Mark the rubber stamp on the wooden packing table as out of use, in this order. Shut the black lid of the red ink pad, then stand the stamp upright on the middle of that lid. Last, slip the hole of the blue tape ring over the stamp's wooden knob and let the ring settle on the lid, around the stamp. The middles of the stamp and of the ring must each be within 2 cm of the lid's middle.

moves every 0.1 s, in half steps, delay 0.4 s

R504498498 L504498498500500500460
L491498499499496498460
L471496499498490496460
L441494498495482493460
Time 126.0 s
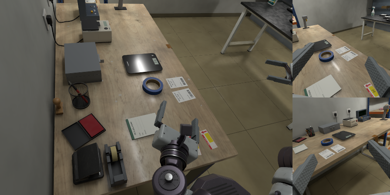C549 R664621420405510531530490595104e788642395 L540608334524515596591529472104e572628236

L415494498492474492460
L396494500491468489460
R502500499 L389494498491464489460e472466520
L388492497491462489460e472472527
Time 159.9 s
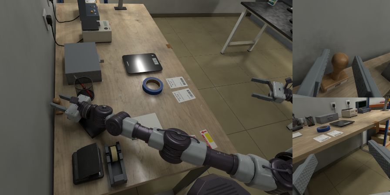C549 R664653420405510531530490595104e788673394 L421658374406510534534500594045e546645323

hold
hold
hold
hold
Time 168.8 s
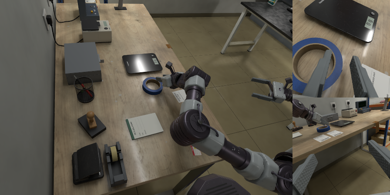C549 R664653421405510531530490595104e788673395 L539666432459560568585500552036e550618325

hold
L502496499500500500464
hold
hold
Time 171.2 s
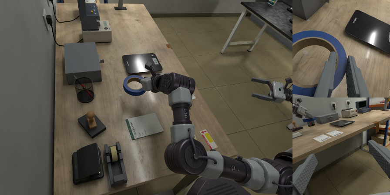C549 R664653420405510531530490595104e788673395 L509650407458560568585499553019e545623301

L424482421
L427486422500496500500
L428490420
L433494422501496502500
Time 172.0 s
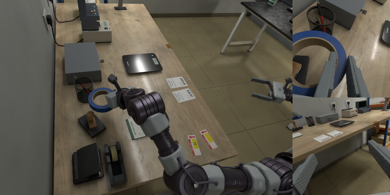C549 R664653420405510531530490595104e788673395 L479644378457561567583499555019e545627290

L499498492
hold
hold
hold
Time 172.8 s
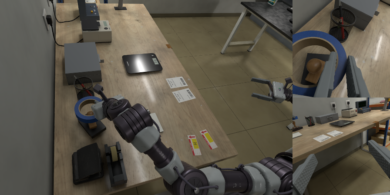C549 R664653420405510531530490595104e788673394 L470645367455561566582500557019e545627288

L501560497
L504546498
L504536498
L504530498
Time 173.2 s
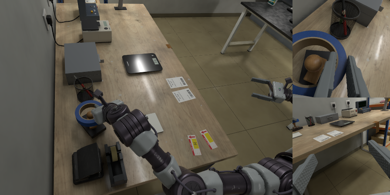C549 R664653420405510531530490595104e788673395 L470654367455561565582500557019e545632286

L504524498
L502518499
hold
L503500497
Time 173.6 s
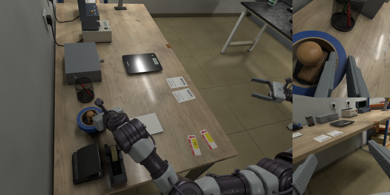C549 R664653420405510531530490595104e788673394 L470665367455561566583500557019e545639281

hold
hold
hold
L502500499500498500510
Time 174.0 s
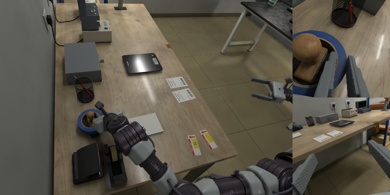C549 R664653420405510531530490595104e788673394 L470667367455561566583500556019e545640281

hold
L502498499500500500500
L502496499
L506490493
L512480486
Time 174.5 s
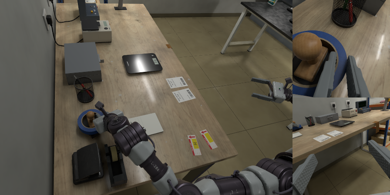C549 R664653420405510531530490595104e788673395 L470668367455561565582500557026e545640280

L519466477
L528456473
L538448478
L550436490
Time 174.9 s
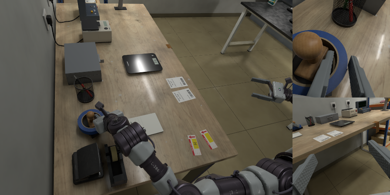C549 R664653420405510531530490595104e788673395 L470667366455561566582500557029e545640280

L547444498
L529468501
hold
hold
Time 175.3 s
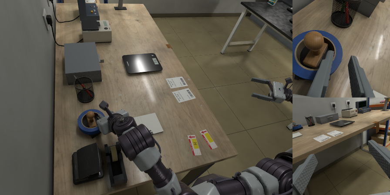C549 R664652420405510531530490595104e788673394 L476658362455560566582500557029e546642277

L502498499
hold
hold
hold
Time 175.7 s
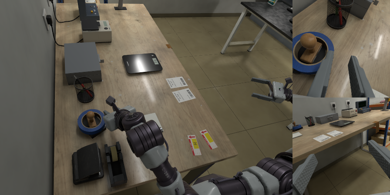C549 R664653420405510531530490595104e788673395 L481653362455560566582500557029e546640278

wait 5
Le501500497
Le500500500
Le501500497
Le501498497
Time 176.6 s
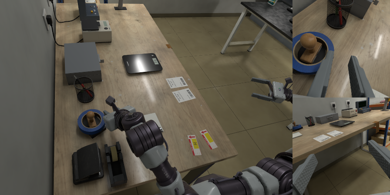C549 R664653420405510531530490595104e788673395 L481653362455561566582500557029e546640278

Le500498500
Le501498497
Le501498497
Le501500502
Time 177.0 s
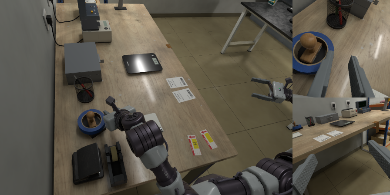C549 R664653420405510531530490595104e788673395 L481653362455560566582500557029e546640277

Le499500503
Le501500502
Le501498497
Le500498500
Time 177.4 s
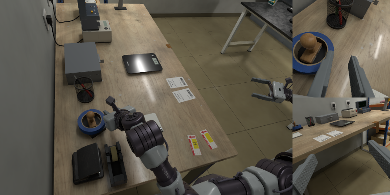C549 R664653420405510531530490595104e788673395 L481653362455561566582500557029e546640277

Le500498500
Le500500500
Le501500497
L504494498500500500540e501500502
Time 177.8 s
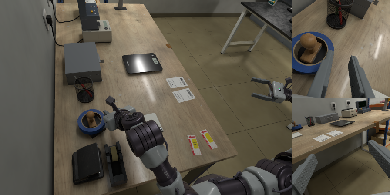C549 R664653420405510531530490595104e788673395 L481653362455560566582500557029e546640277

L522474500500500500540e498494505
L542452502500500500540e498488512
L546448502e496486512
L536460503
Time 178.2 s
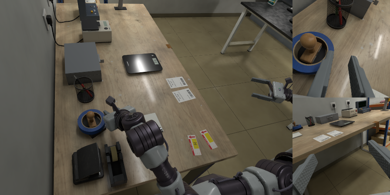C549 R664653420405510531530490595104e788673394 L481653362455560566582500557029e546640277

L520478501e516446465
Re499504503 Le554364415
hold
hold
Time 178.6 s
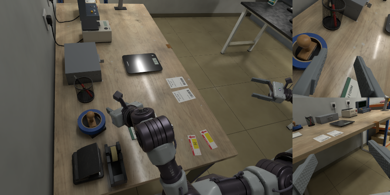C549 R664653420405510531530490595104e788673395 L487645362455560566582500557057e546638278

hold
hold
hold
hold
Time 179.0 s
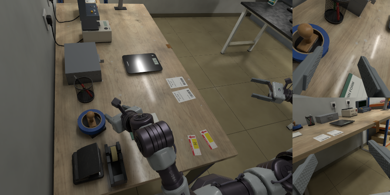C549 R664653420405510531530490595104e788673394 L486652359456562566580493560070e547639273

R502500499
hold
hold
hold
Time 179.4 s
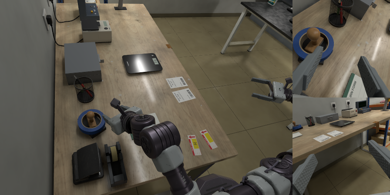C549 R664652420405510531530490595104e787673394 L487645359454560565581498559070e552623267

hold
hold
hold
hold
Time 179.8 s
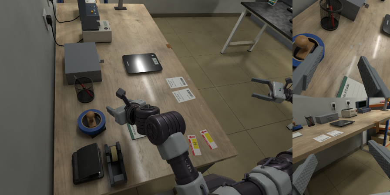C549 R664653420405510531530490595104e788673394 L489643363455561566582500557070e552620268

hold
hold
L503498497
hold
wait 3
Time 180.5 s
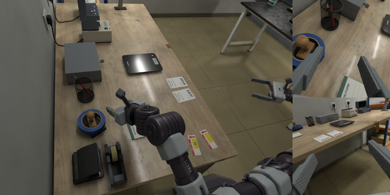C549 R664653420405510531530490595104e788673394 L489643363455561566582500557070e552620268

hold
hold
hold
hold
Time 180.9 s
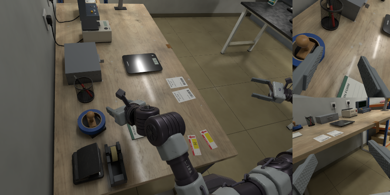C549 R664653420405510531530490595104e787673394 L489643362455561566582500557070e552620268

hold
hold
hold
hold
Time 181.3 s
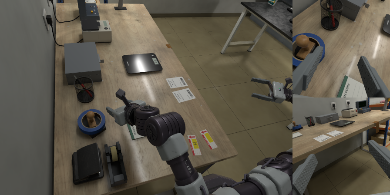C549 R664653420405510531530490595104e787673394 L489643362455561566582500557070e552620268

done
